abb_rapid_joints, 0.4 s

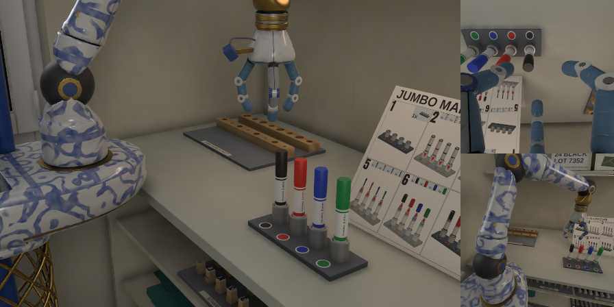R joints 13 23 -51 94 20 73 -127, 334 -346 250, 1 3 -100, 53 85 3, 69, tips 0 -42 146, 38 22 146, -36 21 147. Torso joints 491. Base. Camera -291 -1138 522, 53 78 -34, 83 -56 -1
MoveAbsJ [13.4,23.0,-50.9,94.5,19.9,72.8,-126.5], vmax, fine, tool0;
g_MoveTo 68.6;
Set_thumb [0.0,-41.8,146.5];
Set_index [37.8,21.7,146.5];
Set_middle [-35.9,20.6,146.7];
Set_torso [490.6];
Set_base [0.0,0.0,0.0];

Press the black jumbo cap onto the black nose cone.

MoveAbsJ [8.5,15.8,-52.8,98.7,14.4,73.7,-122.7], vmax, fine, tool0;
g_MoveTo 69.9;
Set_thumb [0.0,-42.4,146.5];
Set_index [37.3,21.9,146.6];
Set_middle [-37.1,21.1,146.8];
Set_base [0.2,-0.1,0.0];
